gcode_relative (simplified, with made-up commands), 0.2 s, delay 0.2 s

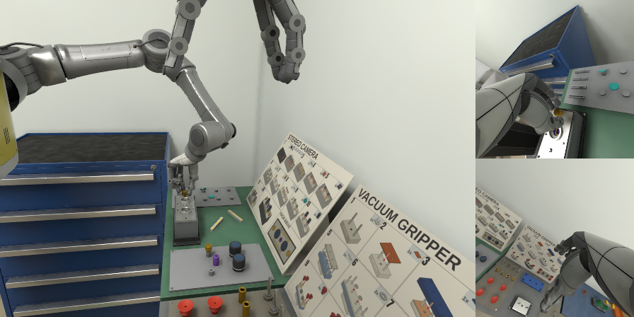R 570 -336 498, 0 0 -100, 100 0 0, 104, tips 9 -10 133, 25 112 135, 7 113 135, -11 113 131. L 527 228 92, 0 0 -100, 67 -74 0, 23, tips 15 -31 134, 26 -69 135, 6 -70 135, -11 -44 71. Base. Camera 516 -672 509, 19 93 -32, 98 -19 4

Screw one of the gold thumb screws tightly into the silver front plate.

T1 G91 G1 X-0.4 Y-0.2 Z0.1
T2 G91 G1 X-0.3 Y-0.3 Z-0.2 A0.1 B0.1 C24.0 S22.0
